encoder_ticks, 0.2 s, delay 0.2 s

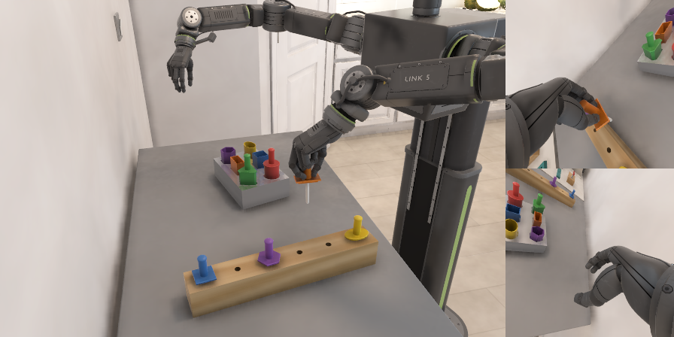R joints 112 71 -113 71 126 -66 -53, 542 -452 239, 0 0 -100, 70 72 0, 48, tips 13 9 105, 20 70 106, 5 70 105, -8 34 55, -18 33 50. L joints 114 54 -117 126 65 -53 59, 482 145 199, 0 0 -100, -92 39 0, 9, tips 13 -29 104, 20 -52 106, 5 -50 105, -8 -34 48, -18 -34 44. Torso joints 773. Base. Camera 900 760 610, -38 -79 -47, -89 45 -4
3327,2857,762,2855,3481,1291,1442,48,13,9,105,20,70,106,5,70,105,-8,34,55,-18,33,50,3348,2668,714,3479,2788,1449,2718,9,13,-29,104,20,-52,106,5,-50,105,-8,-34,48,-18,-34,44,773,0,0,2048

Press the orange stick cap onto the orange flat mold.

3326,2858,762,2856,3481,1293,1441,48,13,8,105,20,70,106,5,69,105,-8,34,55,-18,33,50,3347,2525,761,3385,2948,1534,2513,0,14,-39,101,19,-45,103,5,-46,103,-9,-36,47,-18,-34,43,774,0,0,2048
